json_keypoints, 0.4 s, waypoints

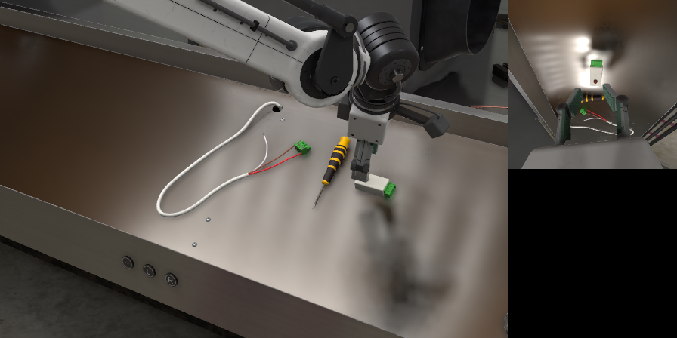R 833 -442 962, 41 24 -88, -88 -17 -45, 42. Camera -212 -912 1560, 74 47 -47, 54 -84 -1
{"arm": {"points": [784.4, -471.3, 1067.7, 860.7, -436.9, 976.2, 806.1, -447.5, 948.0]}}

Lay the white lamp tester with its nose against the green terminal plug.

{"arm": {"points": [786.0, -517.0, 1066.6, 856.0, -477.1, 972.4, 797.7, -476.4, 950.1]}}
